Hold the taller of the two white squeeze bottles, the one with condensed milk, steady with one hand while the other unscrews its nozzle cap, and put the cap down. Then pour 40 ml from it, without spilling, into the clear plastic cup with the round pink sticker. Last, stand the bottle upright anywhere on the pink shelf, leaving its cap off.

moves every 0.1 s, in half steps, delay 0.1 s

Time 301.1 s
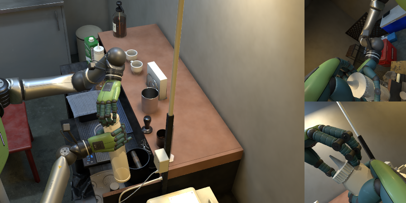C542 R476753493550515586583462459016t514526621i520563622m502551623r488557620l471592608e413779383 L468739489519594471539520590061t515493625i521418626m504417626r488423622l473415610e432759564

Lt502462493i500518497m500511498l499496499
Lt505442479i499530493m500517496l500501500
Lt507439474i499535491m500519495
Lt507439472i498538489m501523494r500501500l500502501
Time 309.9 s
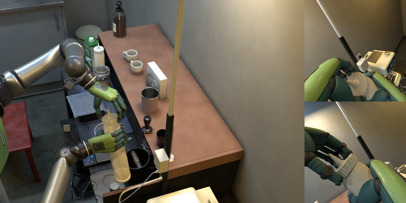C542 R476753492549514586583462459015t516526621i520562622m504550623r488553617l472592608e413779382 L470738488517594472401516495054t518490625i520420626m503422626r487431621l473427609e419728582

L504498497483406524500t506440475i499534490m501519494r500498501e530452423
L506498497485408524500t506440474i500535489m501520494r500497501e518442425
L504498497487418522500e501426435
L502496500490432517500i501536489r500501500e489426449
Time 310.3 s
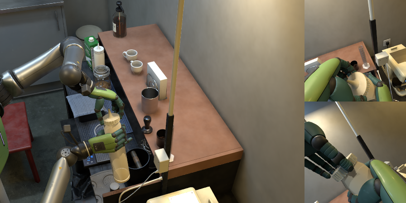C542 R477753492549515586583463459016t516526621i520562622m504550623r488552617l472591608e413779382 L470738488517594472423495437054t518489625i519420625m502421626r487428622l473427609e422716567

Rm501490495r501496498l499503499 L500490502495462509500t506440473i501537489m503521494r500504499e486448472
L500486502t506439472i500538488e487470490
L502488502m502522493r500501499
Rt502543481m499491496l500503498 Lt505440473r500498500
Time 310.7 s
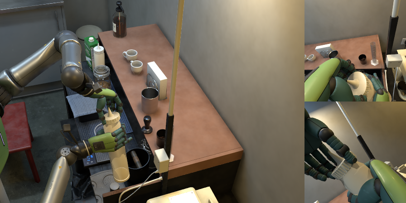C542 R476753493549515586583463459016t517526621i521562622m507551623r488553617l471594608e413778382 L470736489518594472430492429054t518489625i518419625m502421626r487430621l473427609e420708564

hold
Ri500486496m498491496l501503499 Lr501504499
L500494500t504440473r501508498
L498484502r501506499e492488501
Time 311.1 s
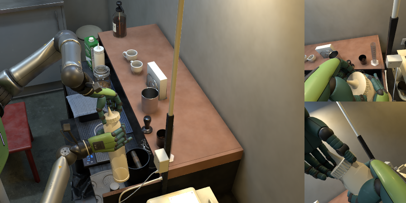C542 R476753493549515586583463459016t516526621i521563622m505551623r488552617l472596607e413778382 L470736489518594472430493429053t519489625i517419625m501421626r487430621l473427609e420708564

Rt503543481i499485496m501488493r501495497l501497501 L495472511r501503500e481474507
Rl501498501 L487462526502504500500t503440473r500501500e471472522
L480466545504512501500r500498500e467486543
Ri501484495m503489495l499495502 L473492566508524501500
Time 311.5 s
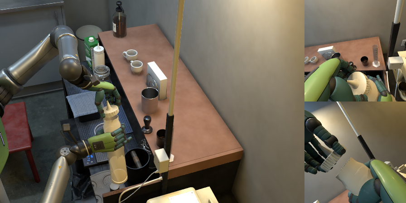C542 R476753493549515586583462459015t515526621i519563622m502549621r489551616l472595607e413778383 L467729494517595473427494432053t520488625i517419625m501421626r487430621l473427609e414704569

Rm503490496l499501500 L468518581510532501500t500440473r500502500
L467532587512534502500r501507499
Ri499485496l500499501 L465536587512536502500r501506499
Rr500497499l500503499 L465540587512536502500t501440473m504522493r500499500e443554590
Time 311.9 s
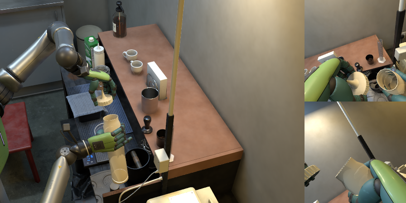C542 R476753493549515586583462459015t515526621i520562622m502550622r489551616l472594607e413778383 L459736515509597479411499455053t519489625i517419625m501421626r487430622l473427609e405714589

L467542587512534502500t500440473r500497500e436556583
Rm503489494l500501500 L467550585514534500500r500499500e432564578
Rl500501499 L469558583512534500500i503539488r501508498e431574572
L470566579510532503500e430578564
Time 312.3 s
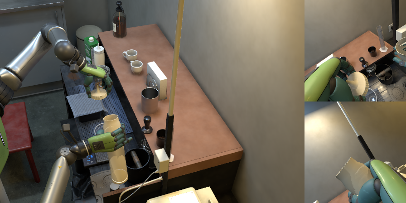C542 R476753493549515586583462459015t515526621i520563622m502549622r488552616l472595607e413778383 L452746532505599486403501476054t514488624i519419625m503420626r487428622l473427609e391728606

Rm503489494r500496498l501494502 L471574572510528503500
Rl501488504 L474582564510526501500t506440474i499537489r500506499
L477586558508522501500
Rm502490495l500498501 L479592553506518501500t507441475i499536489
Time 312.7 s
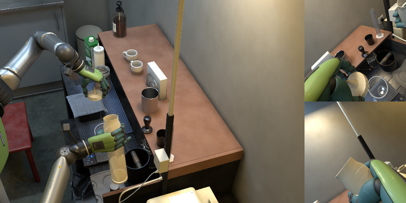C542 R476753493549515586583462459015t515526621i520563622m503549621r488551616l472586610e413778383 L446766548501600493400501497054t512489624i521420626m504420626r487429622l473427609e374743616

L480596547506516501500t507442475r500505499
Ri501484495m501491496l500503499 L483598541506514499500t507442476r500504499
Ri500485496m498493498l500502499 L487600536504512499500
L487602536504512499500t508443476i498535490m500523493r501502499
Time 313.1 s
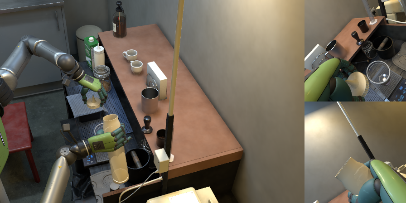C542 R476753493549515586583462459016t514526621i521562622m504550623r488551616l472590609e413778383 L443788557500600497400501508054t512489624i523420626m505419626r486429622l473427609e358752620

Rm500490496l500499500 L486602534504510499500e446522503
L486604530502508502500t509443477r501504499e456518500
L489602526502508500500r500507499
Rm502489494r501497499 L493606521502506500500
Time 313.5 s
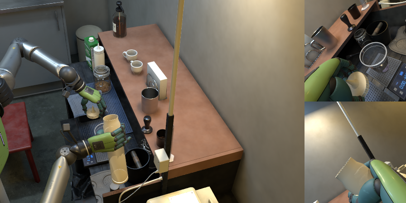C542 R476753493549515586583462459015t514526621i520562622m502550623r488551616l472589609e413778383 L440808563500600499401500514054t514489624i524420626m505420626r487429621l473427609e348755620

L494604517502504500500t508443476r500503500
L495600511t508443476r500497501
Rt506544481i499486496m498492497 L497590504500502500500
L498576502
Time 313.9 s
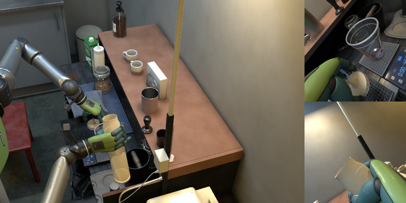C542 R476753493549515586583462459016t515526621i521562622m507550623r488552616l472589609e413778383 L439832566500600500401500517054t515489624i524420626m505420626r487428622l473427609e351754620

L500558502t508442476i496536489r501502499
Rm499490496l501500500 L500538500
L500524500r501504499
L500510500
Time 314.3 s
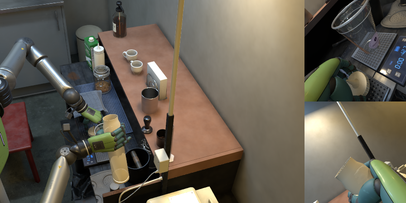C542 R476753493549515586583462459016t515526621i521562622m506551624r488552616l472590608e413778383 L439840566500600500401500517054t517489624i523420626m505420626r487430621l473427609e356754620

Lt507442475
L500500500r500499500
hold
hold
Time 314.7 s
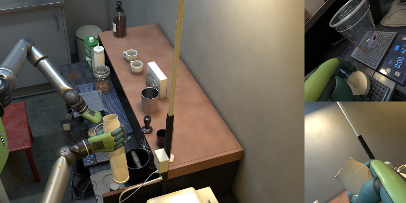C542 R476753493549515586583462459016t515526621i521562622m506551624r488552616l473590608e413778383 L439840566500600500401500517054t519489624i523419626m505420626r487430621l473427609e356754620

L500504500i497537489r500502499
L500510500t504441475r500504499
Rt506543481m499489495l500501500 L500512500
L500510500t503440473i499538488r500501500
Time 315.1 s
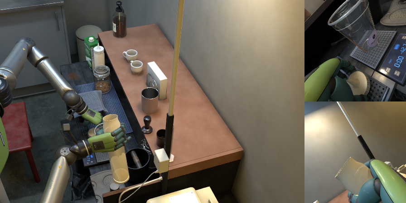C542 R476753493549515586583462459016t516526621i521562622m507551624r488552616l472591608e413778383 L439842566500600500401500517054t520489624i521419625m504421626r487432621l473427609e357754620

L500510500r500498501
L500500500
Rm497490495l501501500
hold
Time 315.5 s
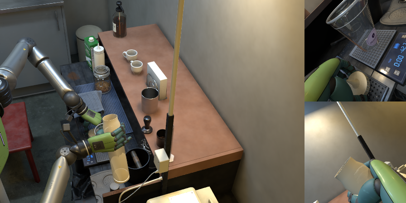C542 R476753493549515586583462459016t516526621i521562622m507551623r489552616l472592608e413778383 L439842566500600500401500517053t520489624i520419625m504421625r487430622l473427609e358754620

hold
Rm501492496l500504498
Lt502440473
Lt501443477i500534490m501520494
